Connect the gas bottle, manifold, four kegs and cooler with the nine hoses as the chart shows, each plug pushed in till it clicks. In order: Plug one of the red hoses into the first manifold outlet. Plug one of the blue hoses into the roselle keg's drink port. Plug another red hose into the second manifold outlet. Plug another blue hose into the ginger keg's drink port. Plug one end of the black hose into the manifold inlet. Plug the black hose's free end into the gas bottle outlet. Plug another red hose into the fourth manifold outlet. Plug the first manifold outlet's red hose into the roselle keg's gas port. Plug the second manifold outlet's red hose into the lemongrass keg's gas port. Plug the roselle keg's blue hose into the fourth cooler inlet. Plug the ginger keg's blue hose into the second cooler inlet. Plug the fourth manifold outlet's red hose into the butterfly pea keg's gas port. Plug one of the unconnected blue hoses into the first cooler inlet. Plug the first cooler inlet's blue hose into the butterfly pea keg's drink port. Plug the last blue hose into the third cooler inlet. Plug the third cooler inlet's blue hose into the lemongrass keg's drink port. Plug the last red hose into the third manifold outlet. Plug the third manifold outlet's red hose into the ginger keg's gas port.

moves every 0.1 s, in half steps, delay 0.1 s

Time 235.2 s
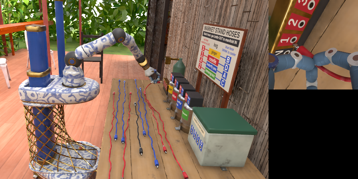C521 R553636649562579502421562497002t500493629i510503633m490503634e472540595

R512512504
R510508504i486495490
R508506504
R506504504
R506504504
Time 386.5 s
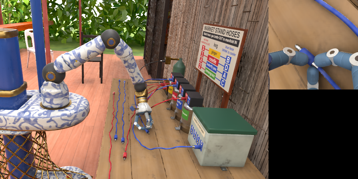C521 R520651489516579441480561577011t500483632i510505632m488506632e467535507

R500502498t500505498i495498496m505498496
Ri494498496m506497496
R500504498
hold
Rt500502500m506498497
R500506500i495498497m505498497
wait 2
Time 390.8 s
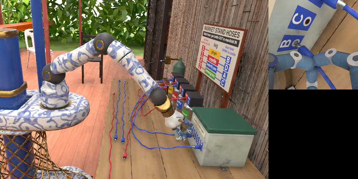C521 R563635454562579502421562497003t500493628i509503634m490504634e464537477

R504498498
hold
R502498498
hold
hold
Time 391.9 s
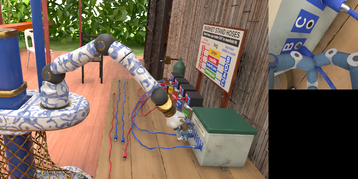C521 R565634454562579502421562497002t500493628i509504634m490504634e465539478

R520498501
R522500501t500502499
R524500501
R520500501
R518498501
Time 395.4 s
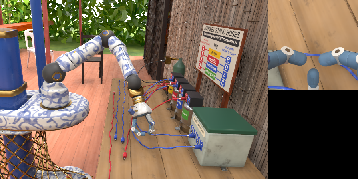C521 R515630445527580446465561571023t500480633i517510632m483510632e463556548

R504496506498502500500e503596536
R502498500498500500500
hold
hold
hold
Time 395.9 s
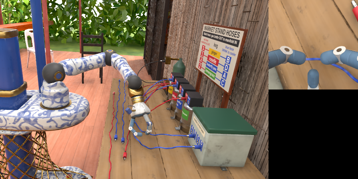C521 R514630445526579444467562572025t500479632i518510633m482510633e463568553

R500500500
R500502498
R496504492502502498500e504478488
R491508482502504494500e505458478
R487512476502506492500e505440468
R483514477504508492500e503424458
R481512479504508490500e498408446
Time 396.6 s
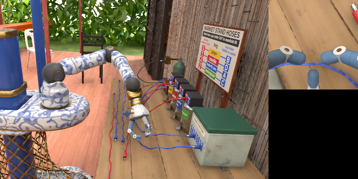C521 R513632442527579444471562573025t500479632i518510633m482510633e464561549

R482506485502510488500e490398436
R482498493502510488500e478392429
R484486500500508490500e466392423
R486472506498508490500e454394421
R490456512496508490500e442400422
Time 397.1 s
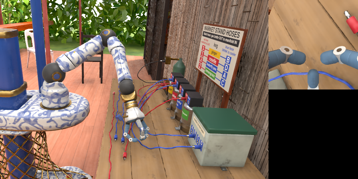C521 R508632439530576443484563576025t500479632i518510633m482510633e457529527

R490444514494506490500e432410426
R488436512492506490500e426422432
R490430510492504490500e426436442
R488430508492504492500e431448454
R488438506492504494500e443462466
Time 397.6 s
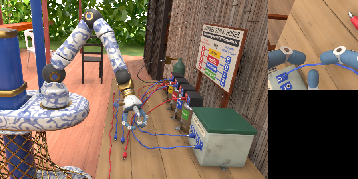C521 R506618442533570437493568573025t500479632i518510633m482510633e442512513

R490454504492504496500e457476477
R494472502494502498500e476486487
R498488500e490494496
hold
hold
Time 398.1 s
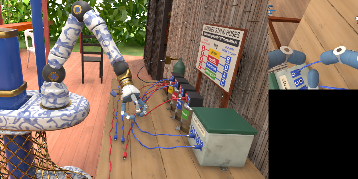C521 R504607443534565433497573569025t500479632i518510633m482510633e432506508

R500500500
hold
R500502500
R500508496498502502500
R498518494496504506500e520508489
R496530490494506508500e529514479
R492544486494508512500e539520471
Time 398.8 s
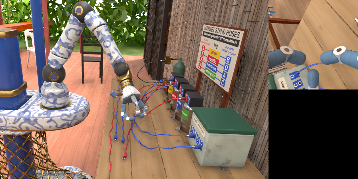C521 R503609443532565431496573568025t500479632i518510633m482510633e434507507

R490556488496510514500e547526463
R486564490498512516500e548530448
R484568490500514516500e548536434
R480570495504516514500e542538423
R480568501508516512500e531540413
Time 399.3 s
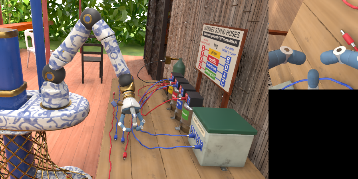C521 R500624439516566427493575566025t500479632i518510633m482510633e446514496

R480560505512518510500e519540405
R482548505514518506500e507540404
R486534504514518502500e497536410
R490522504514516500500e489532418
R494512504514514500500e484526432
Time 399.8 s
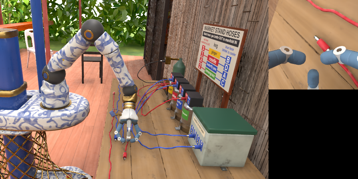C521 R494638441499574432499568574025t500479632i518510633m482510633e450524472

R496504502510512498500e484522446
R498500500506510498500
Re493508482
hold
R500502500502500500500
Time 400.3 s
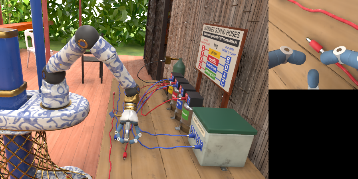C521 R493639441494578438508562578025t500479632i518510633m482510633e447529460

R500500500
hold
R498506494t500501500i499500500m501500500
R496522484500498500500
R493534478
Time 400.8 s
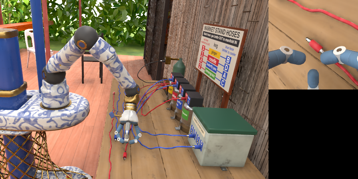C521 R493640441494579439508561579025t500479632i518510633m482510633e447530459

R493542480500496500500
R496540486
R498532494
R500520498
hold
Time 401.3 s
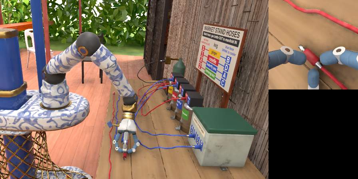C521 R492650437495579439506561579024t500480632i517510633m483510633e450535456

Ri500501500
Rt500502500i498500500m502499500
R500504500t500505500i495499500m504498500
hold
Rt500504500i495499500m505498500
Rt500499500i495499500m505498500
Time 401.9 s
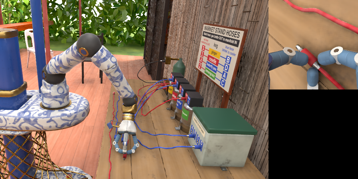C521 R492651437495579439506561579015t500484632i514507632m486507633e450536456

Ri496498500m505498500
Ri496498500m500501500
Rt500502499i498500498m503499498
Rt500505498i495498496m506497496
R500502498i494498496m507497496
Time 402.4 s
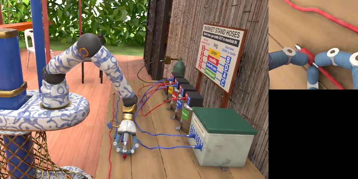C521 R492651437495579439506561579012t500483632i511505633m488506633e451536456

Rt500503499i495499498m505498497
R500504498i495499497
hold
hold
hold
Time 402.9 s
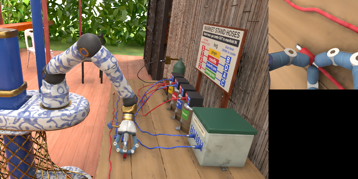C521 R492651437495579439506561579010t500485631i511505632m489506633e451536456

hold
R498490502
R500476504500500500500
R500456508i495499497m506498496
R502442514500498500500t500501500i494498496m507498495e474462513
R505430520500488500500i493498496m508498495e467454519
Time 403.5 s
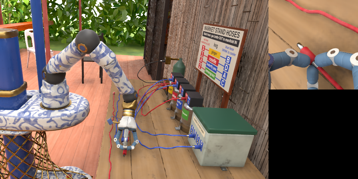C521 R492644438496579439506561579009t500486631i511505632m489505632e449532458

R511426532500478500500t500502499i492497495e461446527
R528434559500466500500m509497494e473454537
R545448589500458500500t500503499i491497494m510497494e489466540
R555456604500452500500t500505498i490496494m510495494e497474540
R557458608500448500500i489495493m511495493e497478538
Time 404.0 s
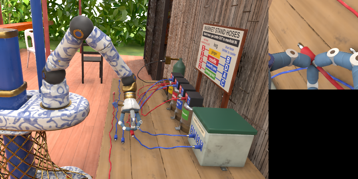C521 R502627456516579441480562576008t500488631i511505632m490505633e441519468

R557456608500444500500t500506497i488495492m512494492e495480534
R557456608500440500500t500506497i487494491m512494491e493482528
R557458606500440500500e493484522
R557458604500440500500m513495491e493488518
R557458606500440500500i487495491e494492512
